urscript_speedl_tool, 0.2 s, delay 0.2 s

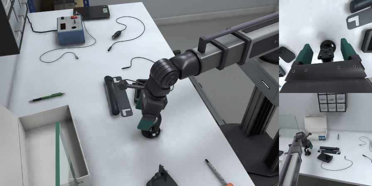R 8 627 601, -34 94 -3, -7 0 100, 80. Camera 709, 0 66 75, 100 0 0

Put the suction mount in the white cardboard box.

speedl(in_tool([0.000, 0.000, 0.000, 0.00, 0.00, 0.00]), a=5)
rq_move(38)
